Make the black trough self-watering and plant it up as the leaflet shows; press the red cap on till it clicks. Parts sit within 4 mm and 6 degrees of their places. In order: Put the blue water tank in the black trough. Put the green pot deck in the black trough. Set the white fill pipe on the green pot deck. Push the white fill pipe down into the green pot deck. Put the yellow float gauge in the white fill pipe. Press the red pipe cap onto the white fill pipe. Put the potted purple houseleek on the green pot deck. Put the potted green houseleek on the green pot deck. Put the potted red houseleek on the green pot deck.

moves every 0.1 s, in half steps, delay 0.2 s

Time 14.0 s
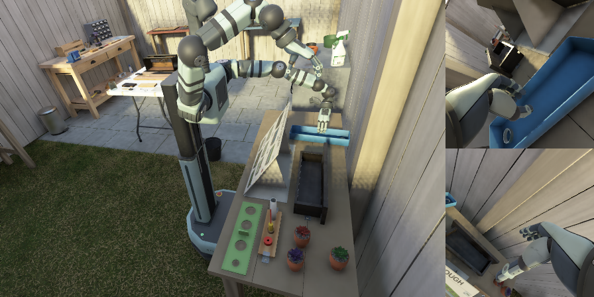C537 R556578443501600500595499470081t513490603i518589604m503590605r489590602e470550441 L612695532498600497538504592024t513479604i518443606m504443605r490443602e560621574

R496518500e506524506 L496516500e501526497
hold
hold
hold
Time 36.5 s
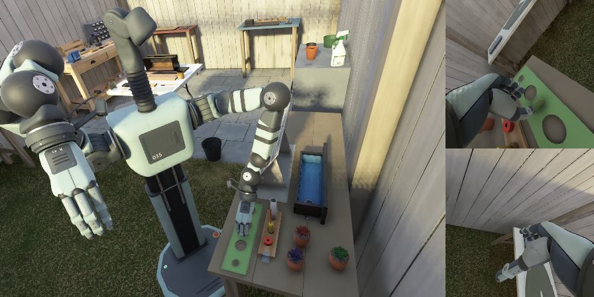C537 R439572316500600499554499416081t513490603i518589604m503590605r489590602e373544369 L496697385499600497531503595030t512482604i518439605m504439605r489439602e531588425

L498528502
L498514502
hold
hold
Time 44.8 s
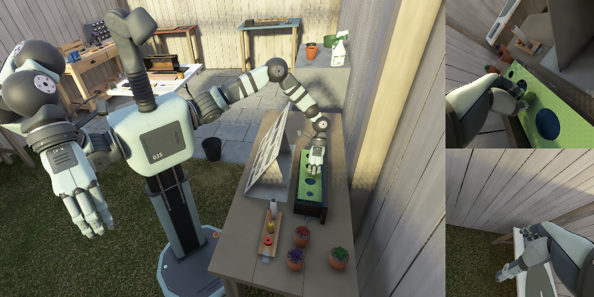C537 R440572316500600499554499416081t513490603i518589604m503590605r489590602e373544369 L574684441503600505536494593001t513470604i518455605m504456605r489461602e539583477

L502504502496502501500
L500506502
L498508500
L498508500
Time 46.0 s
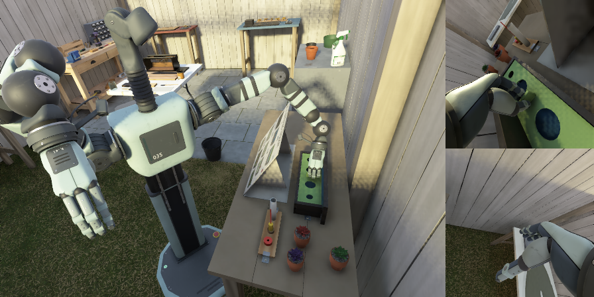C537 R440572316500600499554499416081t513490603i518589604m503590605r489590602e373544369 L574690442502600502538497593001t513470604i518455605m504456605r489461602e541589478

Lt501486495i499506497m500508496
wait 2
Lt500493498i500503499m500504498
Lt499500500i501500500m501500500
Lt500501500m500499500r500499500
Li500499500m500499500
Lt500501500m500499500r500498500
Li500499500m500499500r500498500
Lt500505500i500495500m500495500r500494500
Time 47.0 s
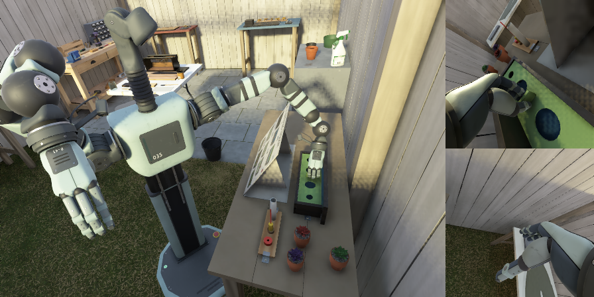C537 R439572316500600499554499416081t513490603i518589604m503590605r489590602e373544369 L574690442502600502538497593005t513472605i518454605m504455605r489460602e541589478

Lt500507500i500491500m500490500r500490500
Lt500510500i500488500m500487500r500481501
Lt500511500i500488500m500487500r500486500
Lt500511500i500488500m500488500r500487500
Lt500509500i500491500m500491500r500489500
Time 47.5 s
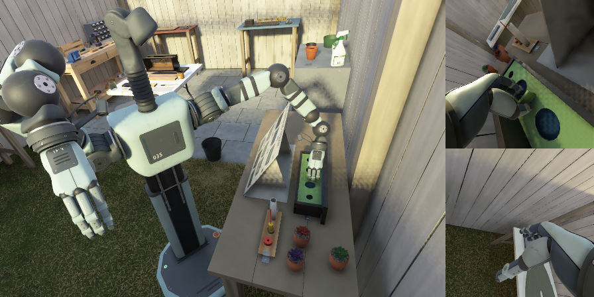C537 R440572316500600499554499416081t513490603i518589604m503590605r489590602e373544369 L574690442502600502538497593024t513480605i518443605m504443605r489445602e541589478

Lt500504500
Lr500495500
Lm500499500
hold
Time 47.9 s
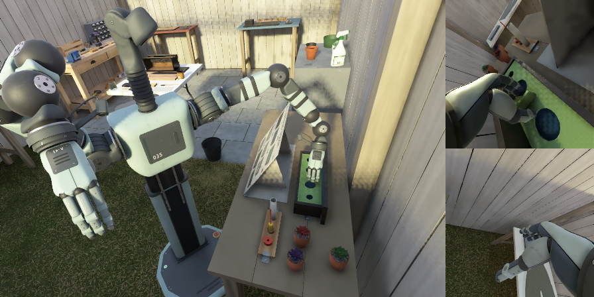C537 R440572316500600499554499416081t513490603i518589604m503590605r489590602e373544369 L574690442502600502538497593044t513489605i518433605m504433605r489433602e541589478

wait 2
L498488500
L498470502
L496452501
L496440501
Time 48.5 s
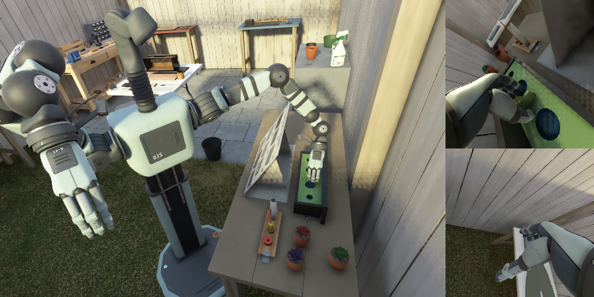C537 R440572316500600499554499416081t513490603i518589604m503590605r489590602e373544369 L574689442502600502538497593045t513489605i518432605m504432605r489431602e540587478

L489436493500506500500
L476434483500514500500
L460450471500524500500
L448476460500532502500
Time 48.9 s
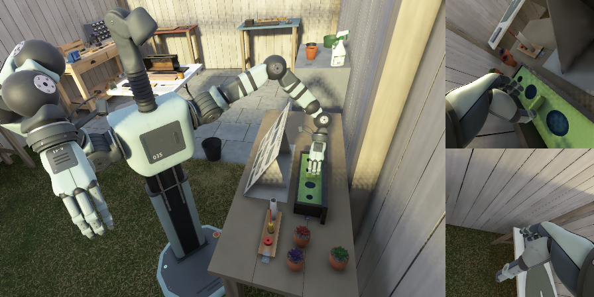C537 R439572316500600499554499416081t513490603i518589604m503590605r489590602e373544369 L574678441503600502539497592045t513489605i518432605m504432605r489431602e538580478

L444494455500536502500
L443500453498538502500
L444500455498538502500
L442498455500536500500e496490452
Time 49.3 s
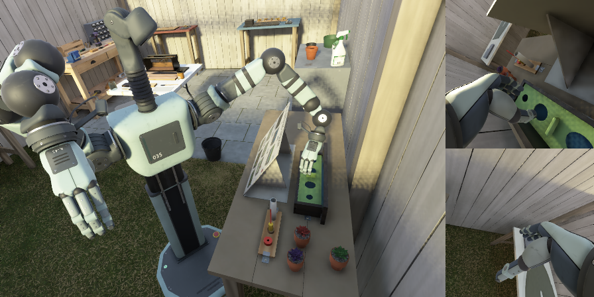C537 R439572316500600499554499416081t513490603i518589604m503590605r489590602e373544369 L562671432502600501562498579045t513489605i518432605m504432605r489431602e535572467

L440498455500536500500
L440498453498538502500
L442498455500536502500
L441498453500536500500
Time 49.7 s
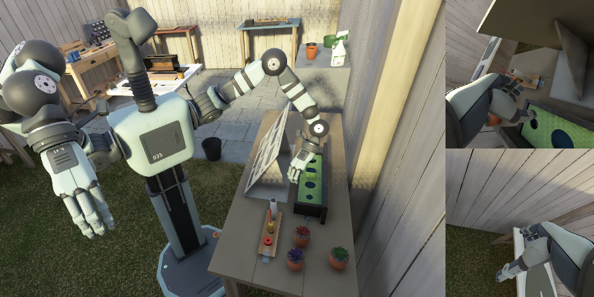C537 R439572316500600499554499416081t513490603i518589604m503590605r489590602e373544369 L550672421502600501581498558045t513489605i518432605m504432605r489431602e534569456

L443498453500538500500
L441498453500538502500
L444498459500534502500
L449498462498532502500
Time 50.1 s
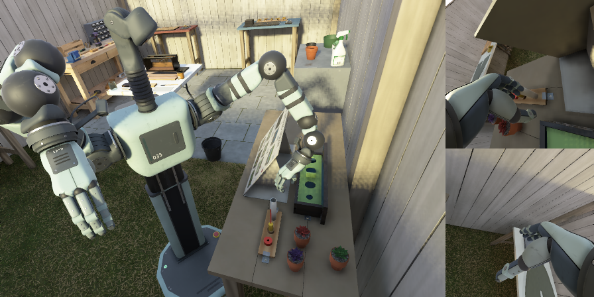C537 R440572316500600499554499416081t513490603i518589604m503590605r489590602e373544369 L539672412501600500593499536045t513489605i518432605m504432605r489431602e531568445

L459498467498526502500
L471500478500518500500
L482498488500512500500
L492498497
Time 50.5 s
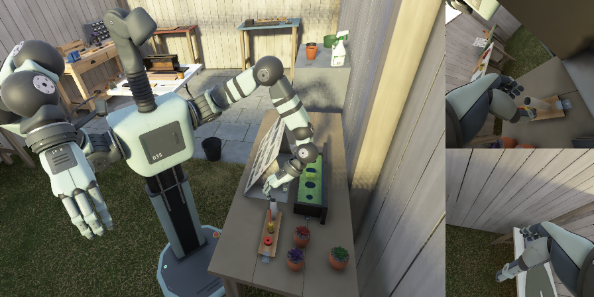C537 R439572316500600499554499416081t513490603i518589604m503590605r489590602e373544369 L528672402500600500599500511045t513489605i518432605m504432605r489431602e525568433

hold
L498500502
hold
hold
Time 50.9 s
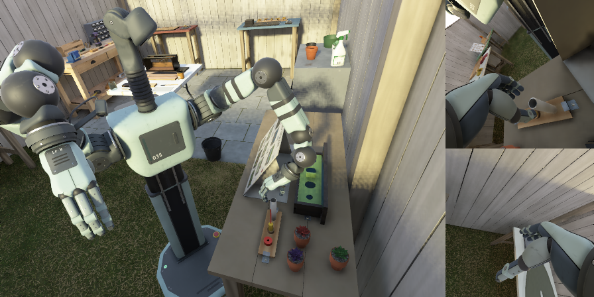C537 R439572316500600499554499416081t513490603i518589604m503590605r489590602e373544369 L526672401500600500600500507045t513489605i518432605m504432605r489431602e525568432

hold
hold
hold
L500498502
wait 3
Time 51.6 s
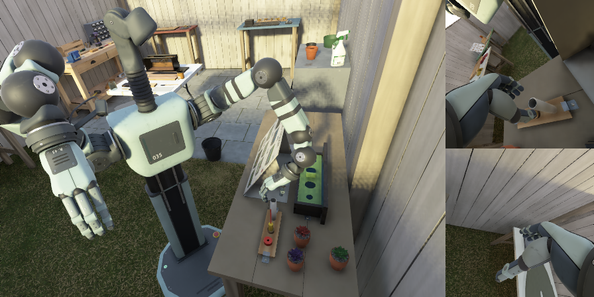C537 R439572316500600499554499416081t513490603i518589604m503590605r489590602e373544369 L527672401500600500600500508045t513489605i518432605m504432605r489431602e525568432

L498512500
L498526500
L498536502
L498538502
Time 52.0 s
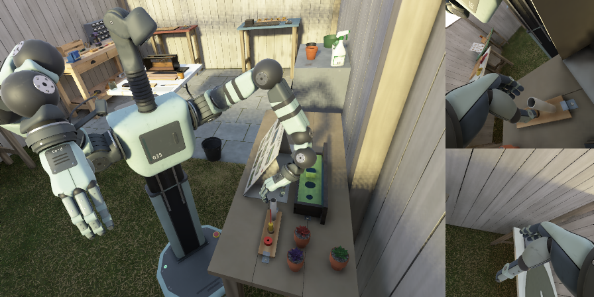C537 R439572316500600499554499416081t513490603i518589604m503590605r489590602e373544369 L527674401500600500600500508045t513489605i518432605m504432605r489431602e525569432

L498534502
L498526502
L496514501
hold
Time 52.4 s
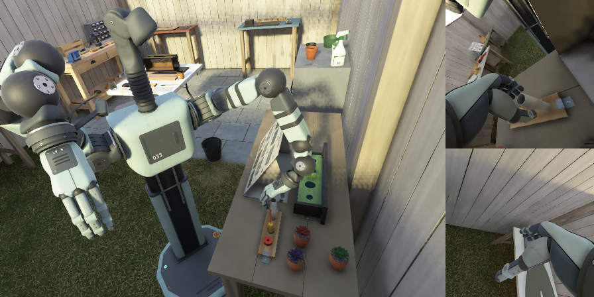C537 R439572316500600499554499416081t513490603i518589604m503590605r489590602e373544369 L527682401500600500600500508045t513489605i518432605m504432605r489431602e528576428

L498498502
hold
hold
hold
Lt500497500i500503501m500504500r500504500
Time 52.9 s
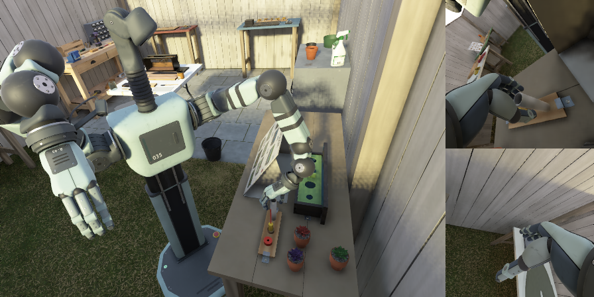C537 R439572316500600499554499416081t513490603i518589604m503590605r489590602e373544369 L527683401500600500600500508045t513489605i518432605m504432605r489431602e528576428

Lt500493500i500507501m500507500r500507500
Lt500490500i500510500m500510500r500510500
Lt500489500i500511500m500511500r500511500
Lt500490500m500505500
Lt500495500i500506500m500505500r500505500
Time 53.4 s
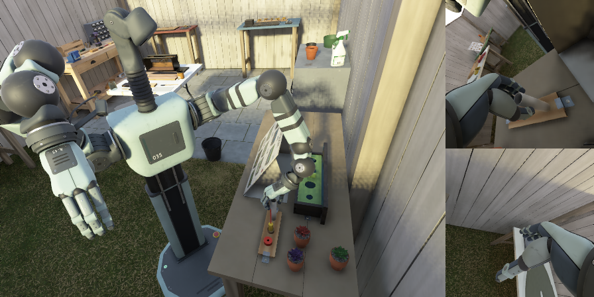C537 R439572316500600499554499416081t513490603i518589604m503590605r489590602e373544369 L527683401500600500600500508025t513480605i518442606m504442606r489442602e528576428

Lt500500499i499503499m500501499r500504500
Lt501491497i499507498m500504499r500506500
Lt502481493i499511496m500505498
Lt503475490i499514495m500507497
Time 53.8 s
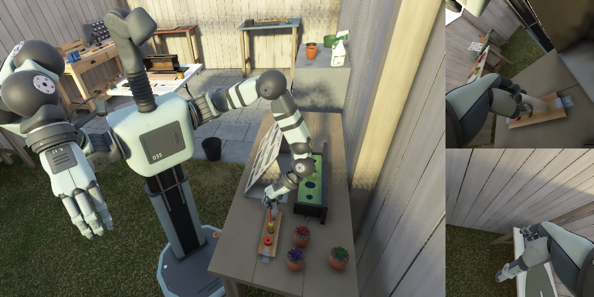C537 R439572316500600499554499416081t513490603i518589604m503590605r489590602e373544369 L527683401500600500600500508019t513477605i518447606m504446605r489449602e528576428

L498490500
L498472500t502477491i500515494m500508497r500501500
L498454502
L498442502
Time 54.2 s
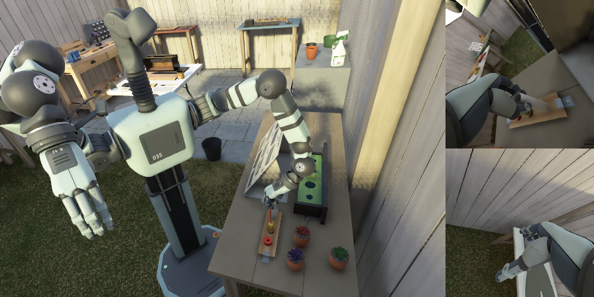C537 R439572316500600499554499416081t513490603i518589604m503590605r489590602e373544369 L527680401500600500600500508016t513474604i517447605m503446605r489452602e527574429

L509436507500494500500
L530434512500486500500
L555452523500478500500t503479492i498514495m501508497
L579480530500470500500
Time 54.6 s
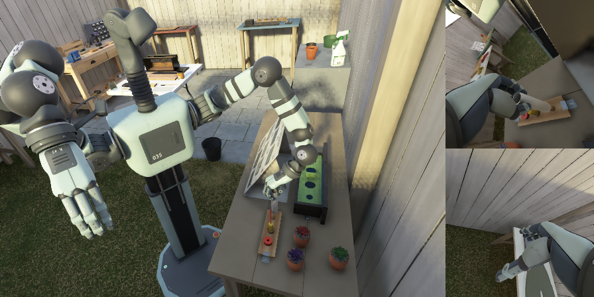C537 R439572316500600499554499416081t513490603i518589604m503590605r489590602e373544369 L530667402500600500599500513015t512474604i519447605m503446605r489452602e525566436

L591496533500464500500
L593502534500462500500t503483494i498512496m501507498
L587502533500466498500t503487496i498510497m501505498
L579500530500468498500m501506498
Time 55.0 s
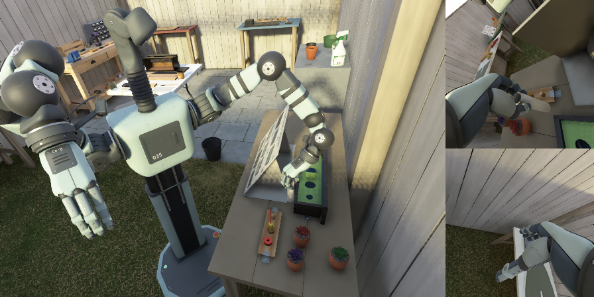C537 R439572316500600499554499416081t513490603i518589604m503590605r489590602e373544369 L546664408500600500594500534015t512474604i519447605m503446605r489452602e531568446

L562500524500474498500i499510497
L544500516500482498500
L525498509500488500500
Lt502484496i499511497
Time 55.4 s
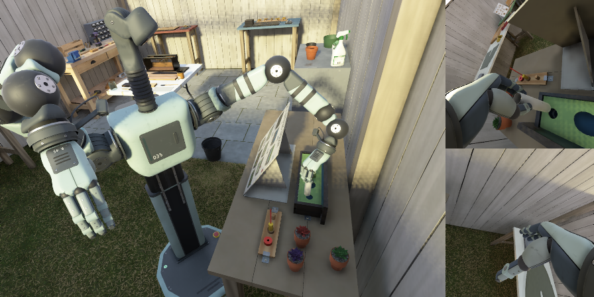C537 R440572316500600499554499416081t513490603i518589604m503590605r489590602e373544369 L563665414500600500584500555017t513475604i518447605m504446605r489452602e538576457

Lt502483494i499512496
Lt502482494
Lt502483494
hold
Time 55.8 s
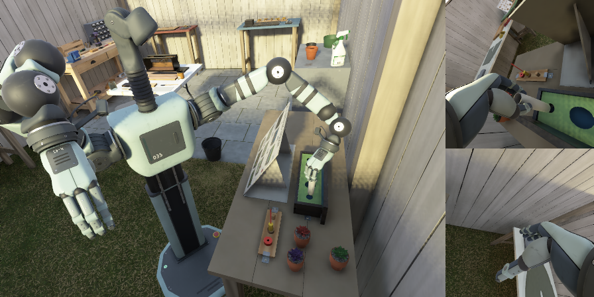C537 R440572316500600499554499416081t513490603i518589604m503590605r489590602e373544369 L565665415500600500582501557016t513475604i517447606m504446605r489452602e538577458

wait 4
L494498501t501482494m500507497
hold
hold
Lt502481494i500513496
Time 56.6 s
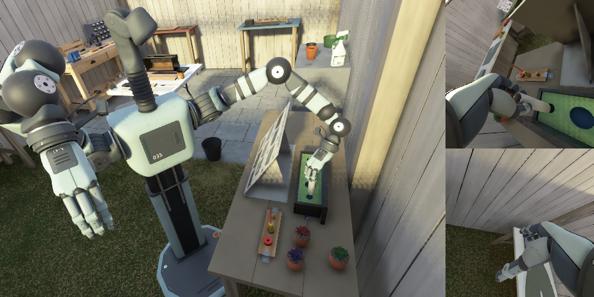C537 R440572316500600499554499416081t513490603i518589604m503590605r489590602e373544369 L565665415500600500582500557016t513475604i517447606m503446605r489452602e538577458

hold
L498506500
L498514502498500502500
L496518502t502483494i499511496m501506498
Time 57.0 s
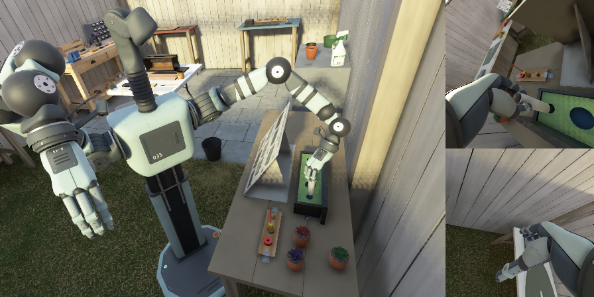C537 R439572316500600499554499416081t513490603i518589604m503590605r489590602e373544369 L565665415500600500582500557016t513475604i518447606m503446605r489452602e538577458

L496516502498500502500t501484495
L496508502t501485495
Li499510496
Lt502485495
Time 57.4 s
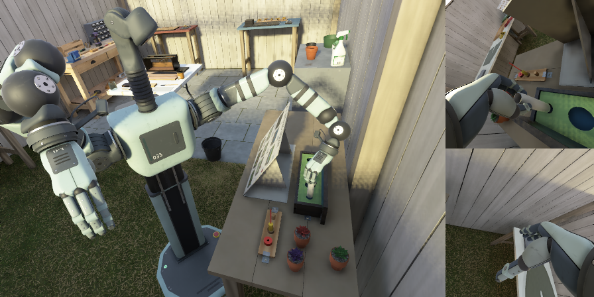C537 R440572316500600499554499416081t513490603i518589604m503590605r489590602e373544369 L565669415498600498582503557016t512475604i519447606m504446605r489452602e539581458

Lt502484495
Lt503481493i498512496m500507497
Lt503479493i498513496
Lm500508497
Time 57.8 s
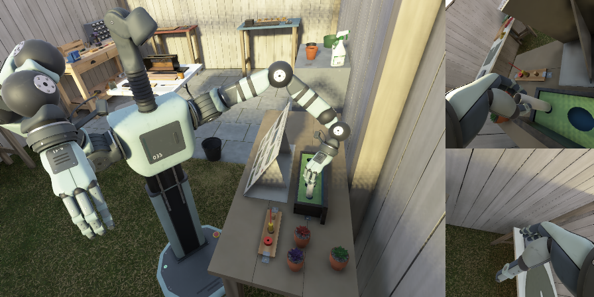C537 R439572316500600499554499416081t513490603i518589604m503590605r489590602e373544369 L565669415498600498582503557016t512475604i519447605m504446605r489452602e539581458

Lt503479492
L498498500t503481493m501507497
L500500500t502482494i500512496
L502504498t502483494
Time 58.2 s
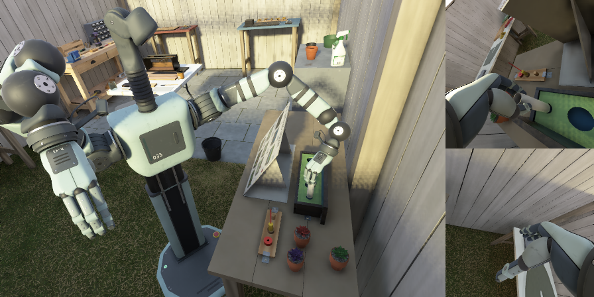C537 R440572316500600499554499416081t513490603i518589604m503590605r489590602e373544369 L565669415498600498582503557016t513475604i517447606m503446605r489452602e539581458

Lt501484495
Lm500506498
L496502502t501485495i499511496
L496506502
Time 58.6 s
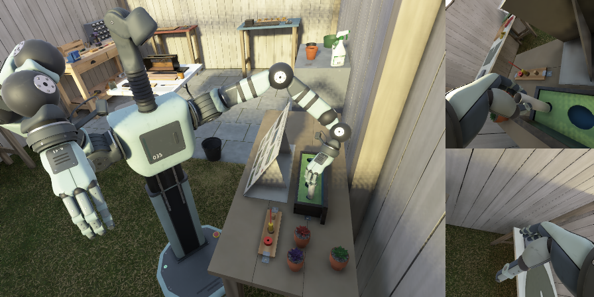C537 R440572316500600499554499416081t513490603i518589604m503590605r489590602e373544369 L565670415498600498582503557016t513475604i518447606m504446605r489452602e540582458

L496510501
L498512500t502483494i499511496
L498514502t502481493i499512495m500507497
L500518502t502479492i499514495m501508497
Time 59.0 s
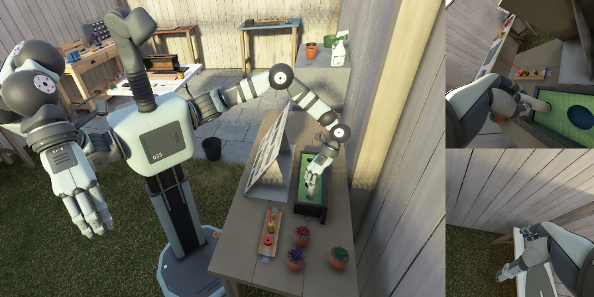C537 R439572316500600499554499416081t513490603i518589604m503590605r489590602e373544369 L565671414498600498582503557016t513475604i518447605m503446605r489452602e540583457

L502518504t502478492i499515495m501508497
Li499516495
hold
hold
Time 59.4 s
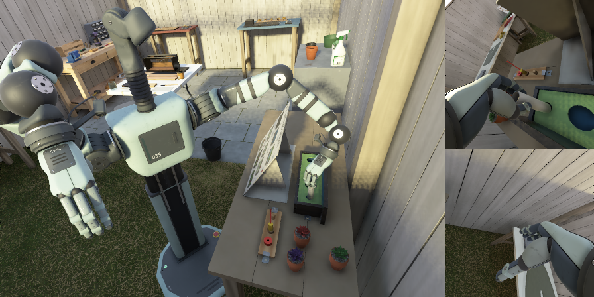C537 R439572316501600499554499416081t513490603i518589604m503590605r489590602e373544369 L565672414498600498582503557015t513474604i518446605m503446605r489452602e541584457

L501500504
L501484504
L500474502
L498468502t502486496i499511496m500506498
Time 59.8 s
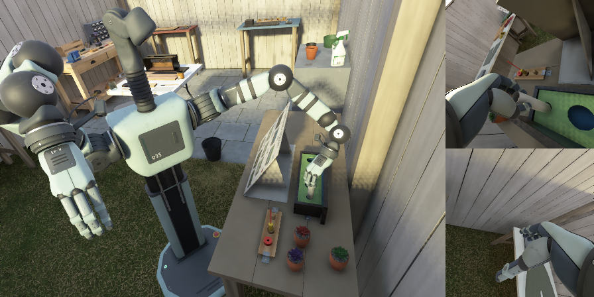C537 R439572316501600499554499416081t513490603i518589604m503590605r489590602e373544369 L565671414498600498582503557015t513474604i519447606m503446605r489452602e540583457

L494476503t502488497i499510497
Li499509497
Lm501505498
Lt502488496i498507497m501504498
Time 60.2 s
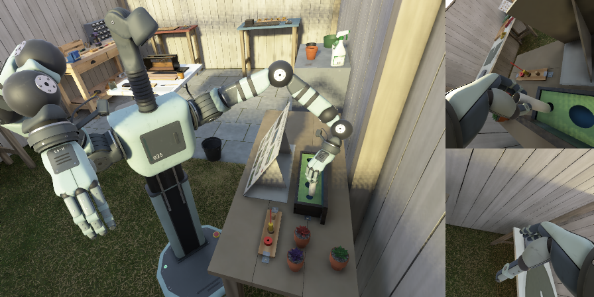C537 R440572316500600499554499416081t513490603i518589604m503590605r489590602e373544369 L566667415498600498582503557016t512475604i519448605m503446605r489452602e539580458

Lt502488497
hold
Lt502484495i500510497m500505498
L494504503t502483495i500510497
